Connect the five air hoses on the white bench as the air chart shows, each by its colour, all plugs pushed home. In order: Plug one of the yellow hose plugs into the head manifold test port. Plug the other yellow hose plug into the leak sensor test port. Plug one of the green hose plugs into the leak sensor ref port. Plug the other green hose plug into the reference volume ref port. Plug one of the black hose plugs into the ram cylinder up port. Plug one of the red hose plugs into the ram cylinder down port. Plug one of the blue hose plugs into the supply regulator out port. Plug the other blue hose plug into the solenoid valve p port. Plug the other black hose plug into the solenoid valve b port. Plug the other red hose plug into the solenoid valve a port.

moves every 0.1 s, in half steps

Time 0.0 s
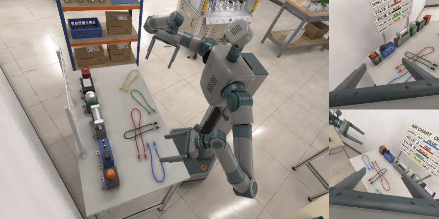C550 R519678478471567432407497537128e508680587 L533715364420560510520511597128e641734331

R504498503 L503498501
R504494503 L503494501
R503484501e500488500 L501482502e497484499
R501468502e500472500 L501466502e497468499
R501452502e500456500 L502450504e497452499
R504438503e499444498 L504436503e496438495
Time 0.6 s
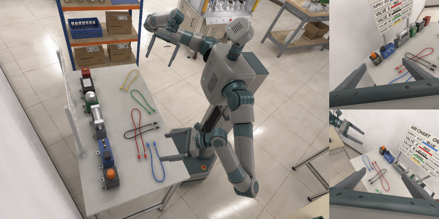C550 R519674478471567432407497537128e508676586 L533712364420560510520511597128e640730330

R504430503e499438498 L504430503e495432494
R504430503e499438498 L503430501e495432494
R501436502e499442498 L501436502e496438497
R501438502e500444500 L501438502e497440499
R502442504e500446500 L502442504e500442500
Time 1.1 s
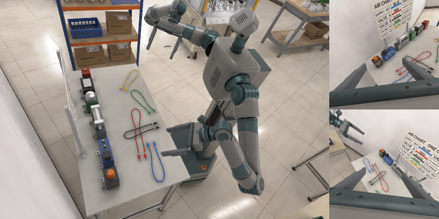C550 R519660478471567432407497537128e508663586 L533698364420560510520511597128e640717329

R504442503e500446500 L504442503e500444500
R504444503e500450500 L504444503e500446500
R504444503e500448500 L503442501e498446501
R501446502e501450502 L503446501e499448503
R501456502e502456504 L501454502e504454507
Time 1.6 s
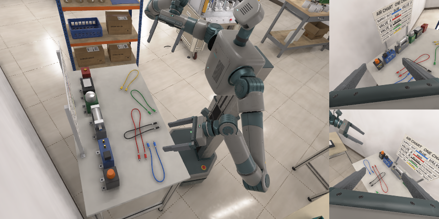C550 R519649478471567432407497537128e508651586 L533687364420560510520511597128e640706330

R502470504 L502470504e504470507
hold
hold
hold
hold
L503496501 B500499501
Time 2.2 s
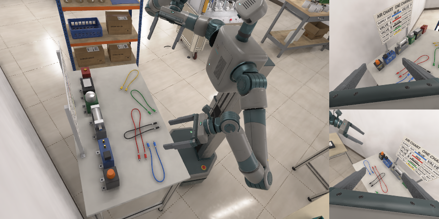C550 R519646478471567432407497537128e508648587 L533684365420560510520511597128e641702331

B500494506
B500484515
B501472526
B502462536
B502453544
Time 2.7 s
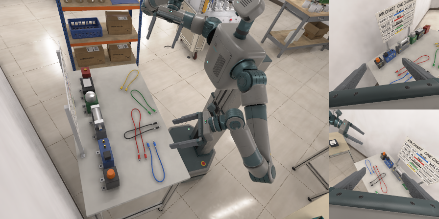C550 R517645479476567430405497530128e498648588 L540684367420560504512510599128e649702342

B502446550
B503441556
B504437560
B504435562
B504435562
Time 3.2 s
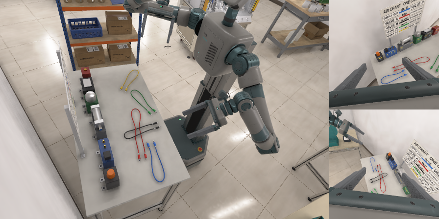C550 R510645486492567426400497509128e469648587 L556684381421560486491510599128e669702380

B504437560
B504440557
B503446552
R504498498 B502454545
B502462536
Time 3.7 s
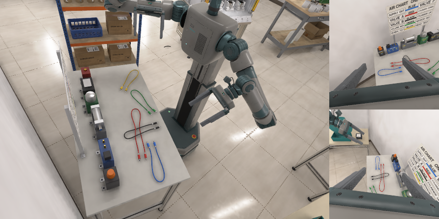C550 R502646490507567426401498488128e441648580 L568683397426560470470511595128e680702419

B501471527
B500482517
B500493507
hold
hold
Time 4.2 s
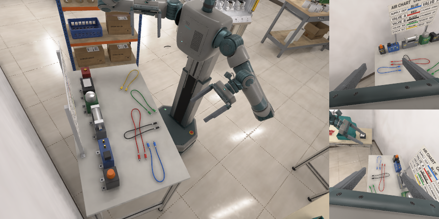C550 R500645491511567427402497482128e434647577 L571683402427560466465511593128e681702430

hold
hold
hold
R487516500498500496460
R477538489496502491460
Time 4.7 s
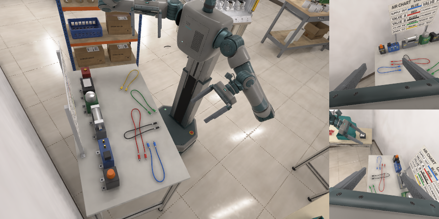C550 R500646490511567427402498482113e434648577 L572683401427560466465511593128e681702430

R460570477495504485460
R444594476494508483460
R435612481494512483460
R431622491495514485482
R434628501497516486500
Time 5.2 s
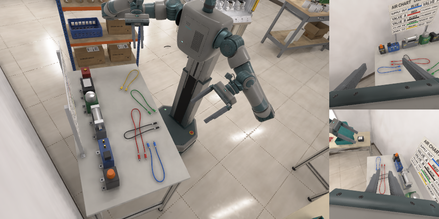C550 R489664485515563424401508488029e435670591 L572683401427560466465510593128e681702430

R436630511499518489500
R441632520502518490500
R443634530505520493500e538558604
R448634539506520495500e539544603
R451634546510520497500
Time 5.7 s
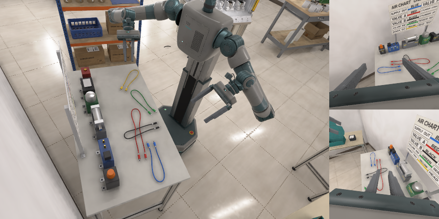C550 R477691489510563423401515500029e443685612 L572683401427560466465511593128e681702430

R456632555511518499500
R460632564513518500500
R465630570514518502500
R471628577517516503500
R477624585517516503500
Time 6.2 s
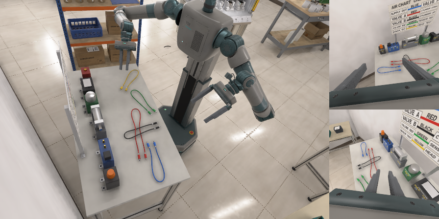C550 R469718501501570428402515514029e451689630 L572683401427560466465511593128e681702430

R480622590520514504500e532484574
R483618597521514506500
R488612602523512506500
R493610608523510506500
R496604614525510506500
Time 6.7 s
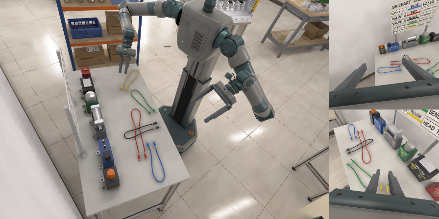C550 R465742520492579439403509524029e457685644 L572683401427560466465511593128e681702430

R500602618528508506500
R502600613528508506500
R498600583522506505500
R496600546515504504500
R495588512
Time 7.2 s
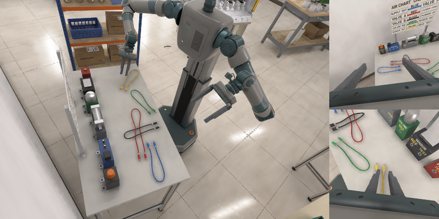C550 R464761538487587452404502529029e462683652 L572683402427560466465511593128e681702430

R494568492e507550479
R497542488
hold
hold
R501500502
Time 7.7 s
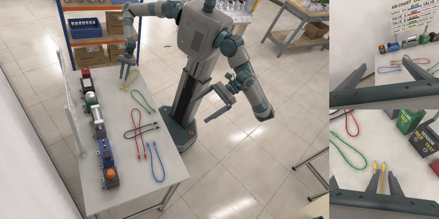C550 R463772537486588454405500530029e463690649 L572683401427560466465511593128e681702430

hold
hold
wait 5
R499512489500498500500
R497528475501496502500
R493550459
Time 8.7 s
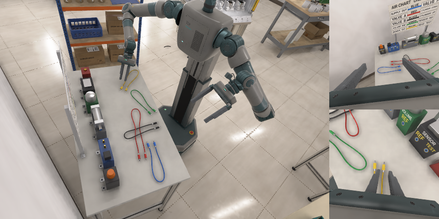C550 R463773536486588454404500529029e463692648 L572683402427560466465511593128e681702430

R491562453501496502500
R493556463498496501500
R497540479
hold
R502508499500500500500
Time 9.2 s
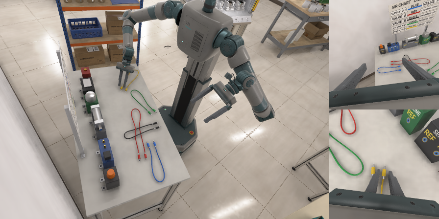C550 R462783529487588454404500527029e465701642 L572683401427560466465511593128e681702430

hold
hold
hold
R500500500
R501504502
R501508502
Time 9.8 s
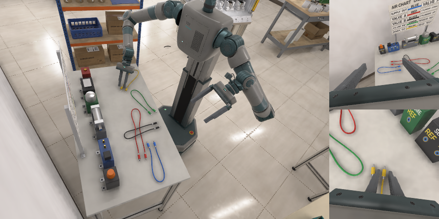C550 R462784529487588454404500527029e465702642 L572683401427560466465511593128e681702430

R501512502
R503512501
R503514501
R501514502
R501514502
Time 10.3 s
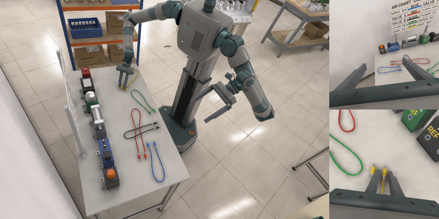C550 R462787529487588454404500527029e466703641 L572683401427560466465511593128e681702430

R501514502
R501498502
hold
hold
hold
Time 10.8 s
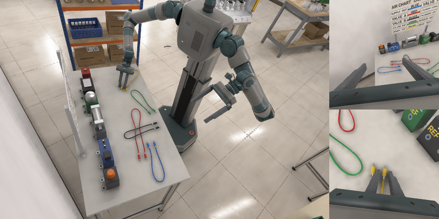C550 R462787529487588454404500527029e466703641 L572684401427560466465511593128e681702430

hold
hold
R500496500
R500496500498500501482
R500502500
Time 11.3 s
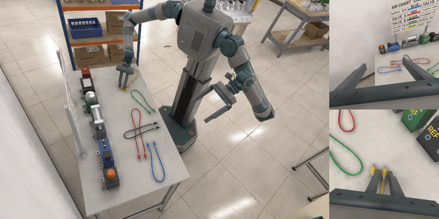C550 R462787529487588454404500527018e466703641 L572683401427560466465511593128e681702430

R501508502
R501510502
hold
hold
hold
hold
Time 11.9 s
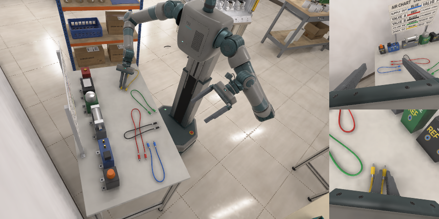C550 R462787529487587453404500527013e466704642 L572683401427560466465511593128e681702430

hold
R499486503502500499493
R497460504502502499493
R490424507500514500493
R482398513500528500500
R462402523501540502500
